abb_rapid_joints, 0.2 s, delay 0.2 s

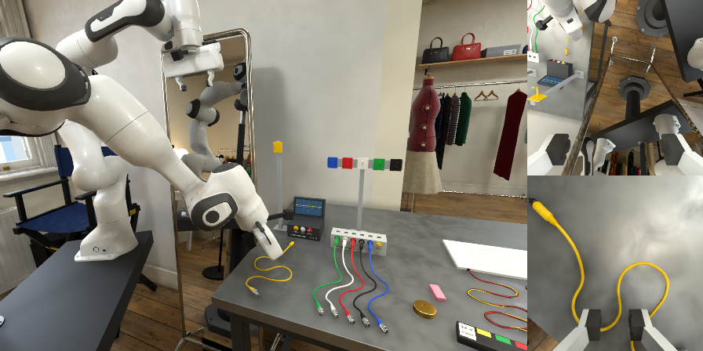R joints 70 30 -38 125 32 11 4, 614 -74 885, 40 5 -91, 9 -100 -1, 24. L joints 11 -21 7 97 9 99 83, 447 192 1371, 4 -13 -99, -90 43 -9, 80. Camera 461 -682 1264, 22 94 -24, 97 -24 -4
T_ROB_R: MoveAbsJ [69.7,30.3,-38.3,125.0,31.6,11.0,3.5], vmax, fine, tool0;
T_ROB_R: g_MoveTo 24.0;
T_ROB_L: MoveAbsJ [10.5,-21.4,7.0,97.4,9.0,99.1,83.4], vmax, fine, tool0;
T_ROB_L: g_MoveTo 80.0;

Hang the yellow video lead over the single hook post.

T_ROB_R: MoveAbsJ [72.5,30.7,-41.1,126.0,30.8,11.1,6.5], vmax, fine, tool0;
T_ROB_L: MoveAbsJ [10.5,-21.5,7.0,97.5,9.0,99.1,83.4], vmax, fine, tool0;
